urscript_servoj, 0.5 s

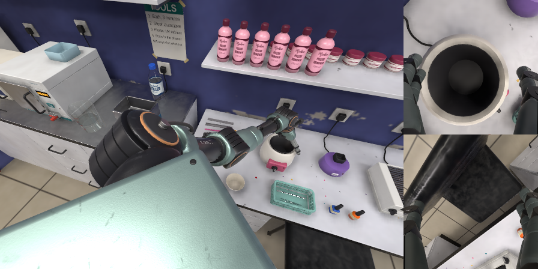R joints 25 0 85 0 -110 -90, 545 -238 969, 0 0 -100, 0 100 0, 126, tips 0 -75 146, 12 74 147, -12 74 147. L joints 41 13 44 17 -58 73, 720 354 924, 47 -3 -88, -10 -100 -2, 126, tips 0 74 146, 12 -73 146, -12 -73 147. Torso joints 853. Camera 91 69 1611, 29 58 -76, 89 -46 0
servoj([0.4431, 0.0001, 1.4756, -0.0012, -1.9178, -1.5718]) # right
rq_move(0) # right
set_thumb([0.000, -0.075, 0.146]) # right
set_index([0.012, 0.074, 0.147]) # right
set_middle([-0.012, 0.074, 0.147]) # right
servoj([0.7179, 0.2201, 0.7611, 0.2929, -1.0117, 1.2680]) # left
rq_move(0) # left
set_thumb([0.000, 0.074, 0.146]) # left
set_index([0.012, -0.073, 0.146]) # left
set_middle([-0.012, -0.073, 0.147]) # left
set_torso([0.853])

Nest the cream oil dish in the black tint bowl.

servoj([0.4447, 0.0003, 1.4723, -0.0009, -1.9162, -1.5718]) # right
servoj([0.5759, 0.2712, 0.9670, 0.2817, -1.0637, 1.2839]) # left
set_index([0.012, -0.072, 0.146]) # left
